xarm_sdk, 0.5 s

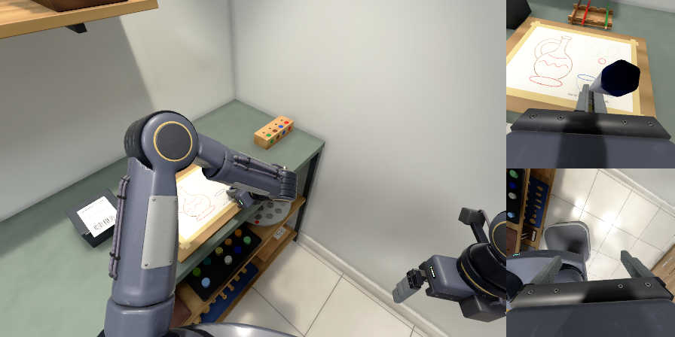R 241 -271 165, 0 0 -100, 0 -100 0, 110. L 509 181 40, 30 71 -63, 92 -39 1, 6. Base. Camera 51 16 627, 69 14 -71, 20 -98 0
right.set_servo_cartesian([240.9, -271.1, 164.9, -180.0, 0.1, 0.0])
right.set_gripper_position(850)
left.set_servo_cartesian([509.3, 180.9, 40.0, 179.5, -50.8, 67.5])
left.set_gripper_position(46)
base.move(0.0, 0.0, 0.0)

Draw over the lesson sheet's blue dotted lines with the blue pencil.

right.set_servo_cartesian([241.1, -271.1, 164.9, -180.0, 0.1, 0.0])
left.set_servo_cartesian([496.1, 179.7, 37.5, 180.1, -50.1, 67.2])
left.set_gripper_position(0)
base.move(-0.1, 0.1, 0.0)
